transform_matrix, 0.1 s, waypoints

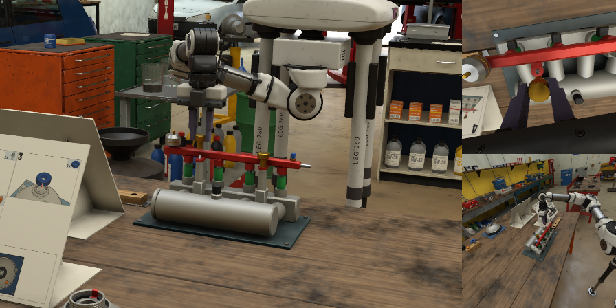R 709 -145 201, 1 0 -100, -8 100 0, 27. Base. Camera 2263 427 575, -92 -29 -24, -31 95 4
matrix: -0.997 -0.081 0.008 0.709 -0.081 0.997 0.001 -0.145 -0.008 0.001 -1.000 0.201; gripper: 0.027
base: 0.000 0.000 0.000

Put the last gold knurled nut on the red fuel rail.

matrix: -0.995 -0.102 0.002 0.707 -0.102 0.995 0.007 -0.148 -0.003 0.007 -1.000 0.195; gripper: 0.000
